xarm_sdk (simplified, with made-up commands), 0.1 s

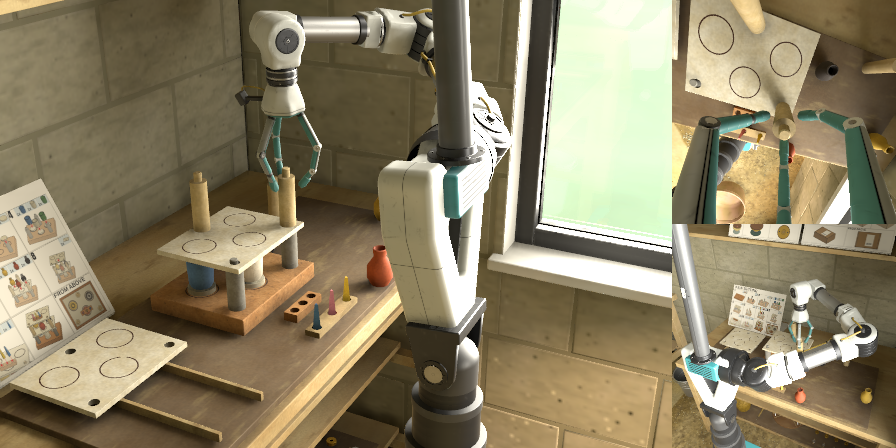R 437 -216 239, 1 -2 -100, -22 -98 2, 49, tips 0 -31 200, 26 15 200, -26 15 199. Base. Camera -429 1189 887, 43 -80 -41, -88 -47 -2
arm.set_servo_cartesian([437.3, -216.5, 238.8, 178.9, -0.8, -12.6])
arm.set_gripper_position(237)
arm.move_thumb(0.0, -31.0, 199.7)
arm.move_index(26.5, 15.5, 199.5)
arm.move_middle(-26.5, 15.2, 199.1)
base.move(0.0, 0.0, 0.0)

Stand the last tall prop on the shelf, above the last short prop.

arm.set_servo_cartesian([449.0, -231.8, 283.6, 178.9, -0.8, -15.6])
arm.set_gripper_position(240)
arm.move_thumb(0.0, -30.4, 199.7)
arm.move_index(26.8, 15.8, 199.5)
arm.move_middle(-26.9, 15.2, 199.1)
base.move(0.1, 0.1, 0.0)
